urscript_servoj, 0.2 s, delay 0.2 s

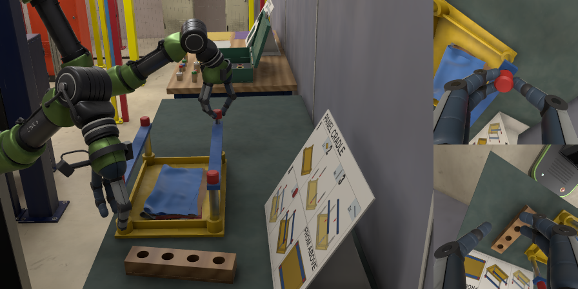R joints 20 -3 130 -21 -93 -153, 421 -385 197, 0 0 -100, -59 81 0, 41, tips 0 -30 145, 12 29 147, -12 29 146. L joints -4 13 107 -19 -88 -150, 573 215 175, -3 -6 -100, 86 51 -6, 16, tips 0 16 144, 12 -16 145, -12 -17 146. Torso joints 716. Base. Camera 671 -1145 668, -7 91 -40, 100 6 -4
servoj([0.3466, -0.0450, 2.2753, -0.3663, -1.6153, -2.6777]) # right
rq_move(171) # right
set_thumb([0.000, -0.030, 0.145]) # right
set_index([0.012, 0.029, 0.147]) # right
set_middle([-0.012, 0.029, 0.146]) # right
servoj([-0.0673, 0.2323, 1.8706, -0.3248, -1.5366, -2.6107]) # left
rq_move(223) # left
set_thumb([0.000, 0.016, 0.144]) # left
set_index([0.012, -0.016, 0.145]) # left
set_middle([-0.012, -0.017, 0.146]) # left
set_torso([0.716])
set_base([0.000, 0.000, 0.0000])

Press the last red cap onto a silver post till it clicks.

rq_move(170) # right
set_thumb([0.000, -0.029, 0.146]) # right
servoj([-0.0665, 0.2270, 1.8580, -0.3243, -1.5198, -2.6053]) # left
rq_move(252) # left
set_thumb([0.000, -0.003, 0.136]) # left
set_index([0.012, 0.002, 0.137]) # left
set_middle([-0.012, 0.002, 0.138]) # left
